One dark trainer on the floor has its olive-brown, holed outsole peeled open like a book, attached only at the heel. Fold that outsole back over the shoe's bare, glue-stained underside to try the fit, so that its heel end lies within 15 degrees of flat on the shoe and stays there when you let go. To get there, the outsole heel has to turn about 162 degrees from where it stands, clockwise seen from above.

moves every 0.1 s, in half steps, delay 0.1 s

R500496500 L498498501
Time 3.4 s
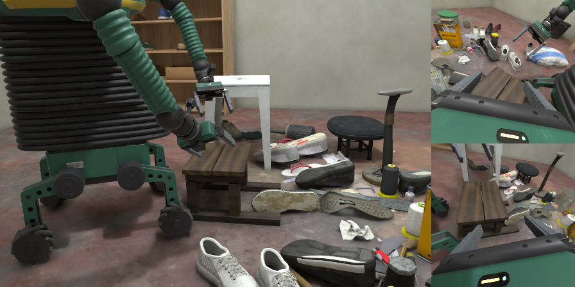C517 R499589519542557570590465474110e439481452 L500575587522558421404501474110e454464651

R496498499498498499500
R482506495491490498500
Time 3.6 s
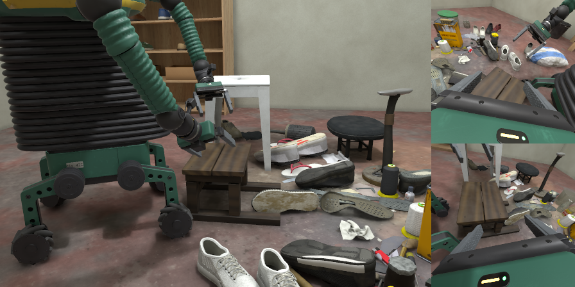C517 R499589519542557570590465474110e439481452 L500575587522558422404501474110e454464651

R456518485480478495500 L500496500
R427528471466462491500
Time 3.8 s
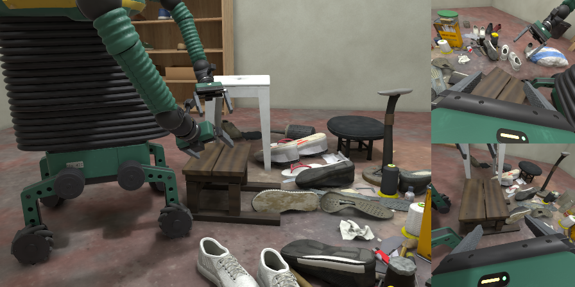C517 R497590518539560569591463480110e440480452 L500575587522558422404501474110e454464651

R399536452455444488500e524456483
R376536423446428486500e536442481
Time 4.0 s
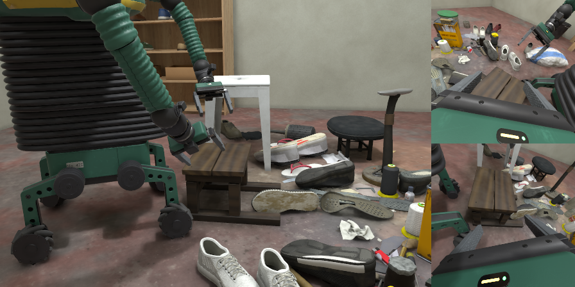C517 R488594515531568566591458500110e440478450 L500575587522558422404501474110e454464651

R360530388437412484500e540428480
R351516353433396484500e545416483
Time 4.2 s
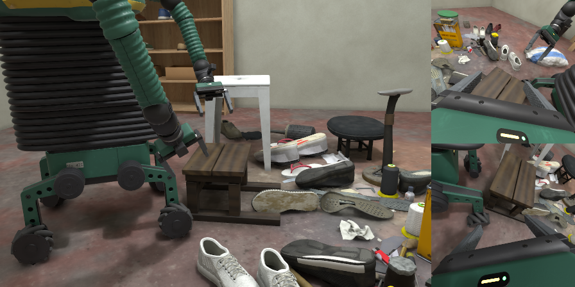C517 R474598505518580557584457534110e443472448 L500575587522558421404501474110e454464651

R351492320434384487500
R362460290435374491500
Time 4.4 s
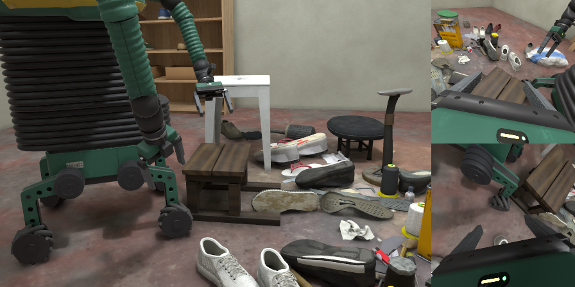C517 R458599489504591540560465572110e446463446 L500575587522558421404501474110e454464650

R380424274439368496500e557386505
R404388271443366504500e554384516 Le499500502
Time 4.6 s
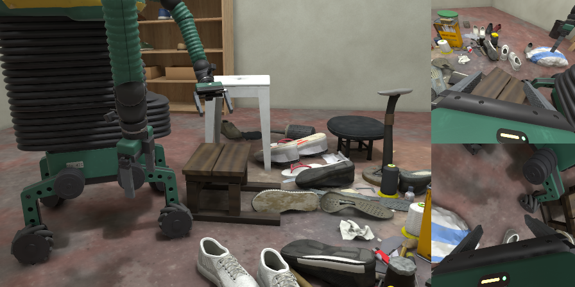C517 R444594466494598517518484597110e450453444 L500575587522558421404501474110e454464650

R430358281446368513500e551384525
R452336301449372519500e547384535
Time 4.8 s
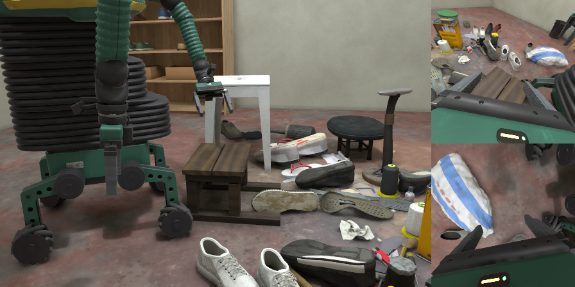C517 R434582442490599493470504595110e454440445 L500575587522558422404501474110e454464651

R471324331453382524500e541392542
R489322364455394525500e530400546
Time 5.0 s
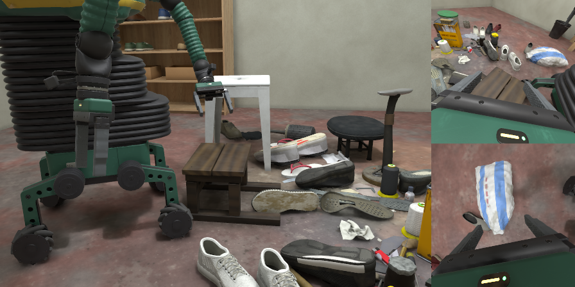C517 R430564422492595471431515570110e458427447 L500575587522558421404501474110e454464651

R500328396458408527500e520410548
R506342426461420525500e513420546
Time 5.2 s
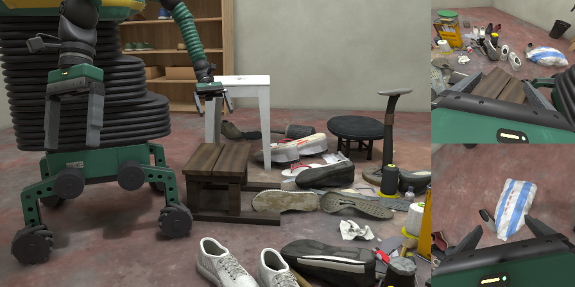C517 R429546409497589455409516537110e460416452 L500575587522558421404501474110e454464651

R509362450467434522500e508432542
R510386468472448518500e502446535
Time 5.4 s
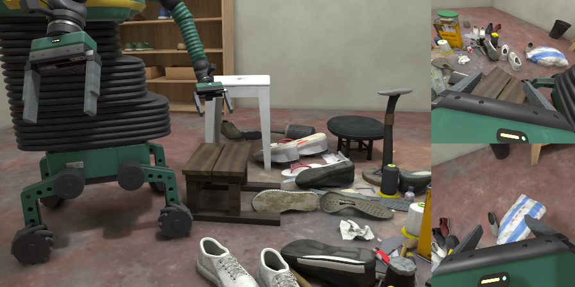C517 R430530403504583444401510509110e461407457 L500575587522558421404501474110e454464651

R508412483477460515500e500460529
R506438492484474509500e500474521
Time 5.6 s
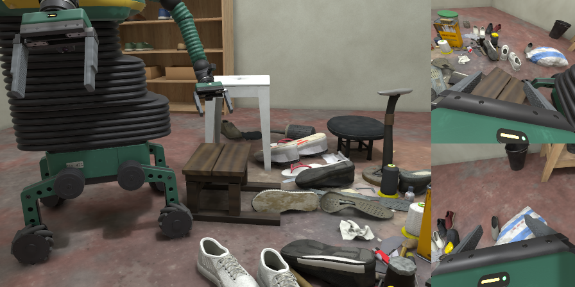C517 R431519400509578438400504491110e461400460 L500575587522558421404501474110e454464651

R505464495491486505500e499486511
hold
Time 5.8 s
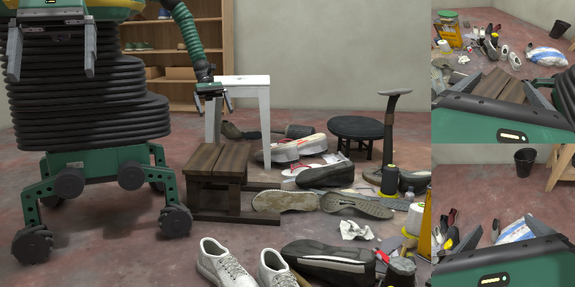C517 R432514399512575435402501483110e461397463 L500575587522558421404501474110e454464651

hold
hold
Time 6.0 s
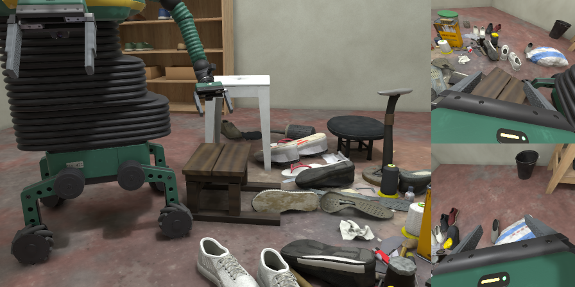C517 R432513399512575435402500481110e461396463 L500575587522558422404501474110e454464651

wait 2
R497496503
R497494503
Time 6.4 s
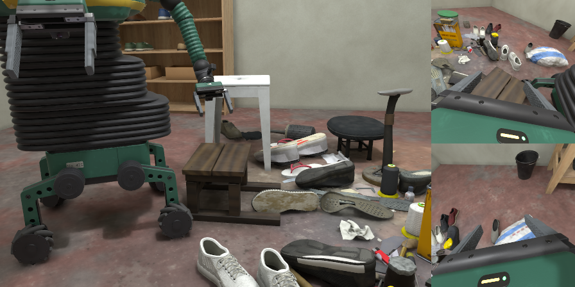C517 R432513399512575434402500482110e461396463 L500575587522558422404501474110e454464651

hold
hold
